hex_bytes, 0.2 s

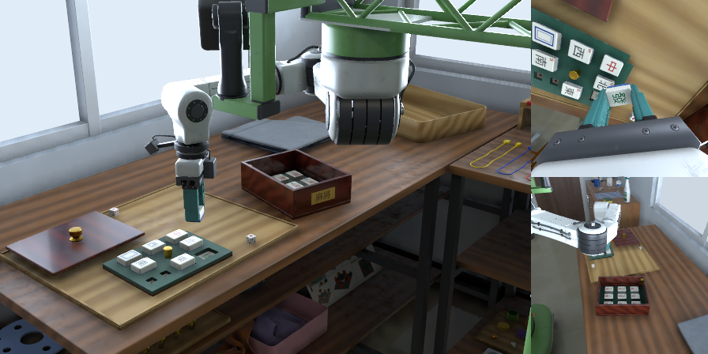R -152 588 1272, 0 100 0, 13 0 99, 39. Base. Camera 675, 0 38 93, 100 1 0

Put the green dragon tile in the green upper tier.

7146947F97FF80CC01B3C800800800
